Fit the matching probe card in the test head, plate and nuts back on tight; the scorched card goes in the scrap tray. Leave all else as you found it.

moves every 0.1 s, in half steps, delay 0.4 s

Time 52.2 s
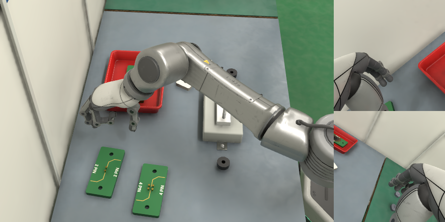C549 R570663531500600500402500522104t509490633i525612635m507613635r489613631e623623607 L468702415499600500599501483068t512491634i525407636m507408636r489457571e574664371

L501504487
hold
L502496503
hold
hold
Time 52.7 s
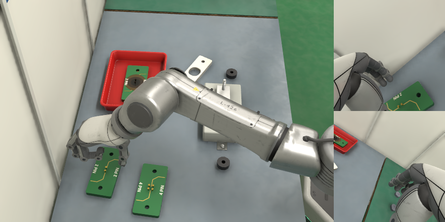C549 R570663530500600500402500522104t509490633i525612635m507613635r489613631e623623607 L465704399499600501598501480068t512491634i525407636m507408636r489457571e575665369

hold
L504496502
L505496504
hold
hold
L501496502
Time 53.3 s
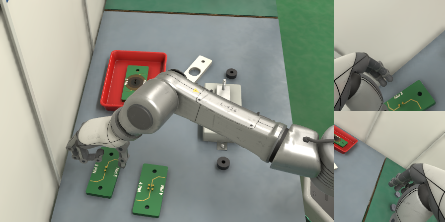C549 R570663530500600500402500522104t509490633i525612635m507613635r489613631e623623607 L465704398499600500598502481068t512491634i525407636m507408636r489457571e575665369

L501498502
L503512501
L503526501
L503538501
L503540501
L503534501
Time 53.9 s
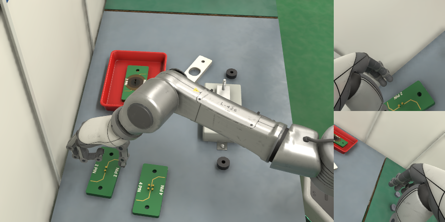C549 R570663530500600500402500522104t509490633i525612635m507613635r489613631e623623607 L465705399498600500598502481068t512491634i525407636m507408636r489457571e575666369

L504522502
L504510502
hold
Lt500499500
hold
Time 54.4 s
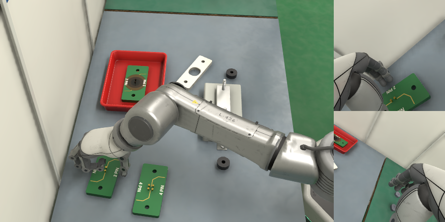C549 R570663530500600500402500522104t509490633i525612635m507613635r489613631e623623607 L465714398499600500598501481068t512491634i525407636m507408636r489457571e576670368

Li500501500m500502500
Lt501496500i500504500m500506500
Lt501493500i500508500m500509500
Lt502489500i500510500m500511500
L501500502t502489500i500511500m500506500
Lt502489500i500505500m500501500
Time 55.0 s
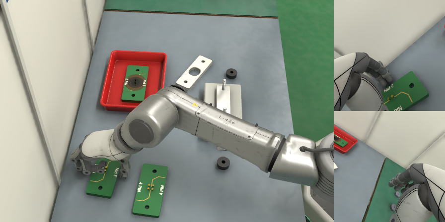C549 R570663530500600500402500522104t509490633i525612635m507613635r489613631e623623607 L465715398499600500598501481066t512491634i525408636m507409636r489457571e576670368

L501500502500500500500t500498499i500501499m500502499
Lt500494499i500502499m500504499r500500499
Lt500490499i500505499m499507498r500500497
L503496501t501489499m499506499
L503490501t501488499m500506499r500500497
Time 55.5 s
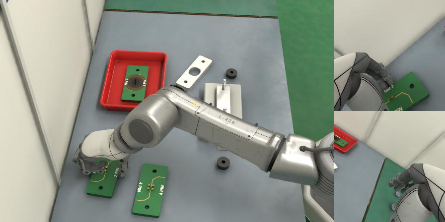C549 R570663531500600500402500522104t509490633i525612635m507613635r489613631e623623607 L465715398499600500598501481053t513486634i526417636m507417636r489457571e576670369

L503472501t501488499i499505500r500500497e498486504
L504452502t501489499r500500497e492474506
L504428502500498500500t501489499r500500497
L504412502
L509412506t501489499r500499497
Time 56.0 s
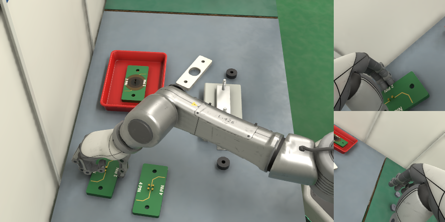C549 R570663530500600500402500522104t509490633i525612635m507613635r489613631e623623607 L465713398499600500598501481052t513486634i526418635m507418635r489456567e576669369

L517428510500498500500t501489499
L530448518t501489499r500499498
L545466527500498500500t501489499r500499498
L563482539500496500500t501489499
L579492548t501489499r499498499e533490463
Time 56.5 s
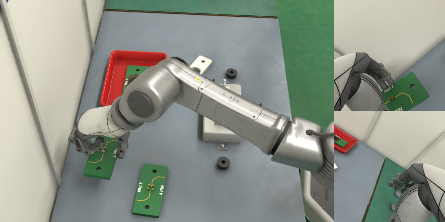C549 R570663531500600500402500522104t509490633i525612635m507613635r489613631e623623607 L467694399499600500598501482052t513486634i525418636m507418635r489456562e575660369

L591498554500496500500t501489499
L595498556501496497500t501489499
L596498558501494497500t501489499
L596498558t501489499
L596498558501496497500t501489499
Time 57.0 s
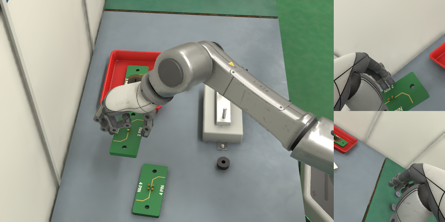C549 R570663530500600500402500522104t509490633i525612635m507613635r489613631e623624607 L483690410498600500599502485052t513486634i525418636m507418635r489453560e584657359

L596498558501496497500t501489499
L597498560502496499500t501489499
L596498558502496499500t501489499i500505499
L592498556501496497500t500489499
L584500551t500489499
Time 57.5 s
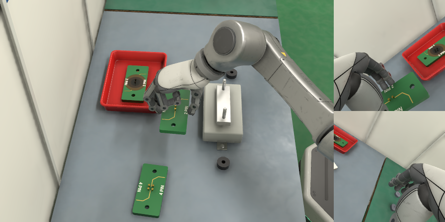C549 R570663530500600500402500522104t509490633i525612635m507613635r489613631e623624607 L508690424498600500599502490052t513486634i525418636m507418635r488453560e590655353

L564504541499498498500t501489499
L544508528t501489499
L522506514501500497500t501489499
L508502504t501489499
Lt501489499
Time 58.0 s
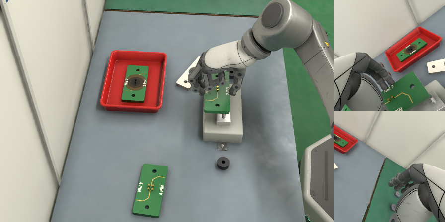C549 R570663531500600500402500522104t509490633i525612635m507613635r489613631e623624607 L529690437498600500600502493052t513486634i526418635m507418635r488453560e590655353

Lt501489499
L501498502t501489499
L501508502
L501518502
L501524502
L503524501
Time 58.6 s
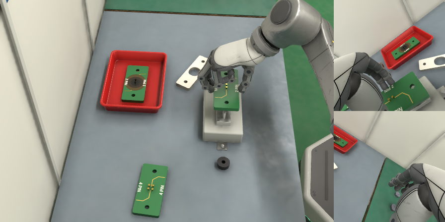C549 R570663531500600500402500522104t509490633i525612635m507613635r489613631e623624607 L532692439499600500600501493052t513486634i526418635m507418635r488453560e589655354

L503526501
L503524501501500502500
L503524501
L503520501
L501512502
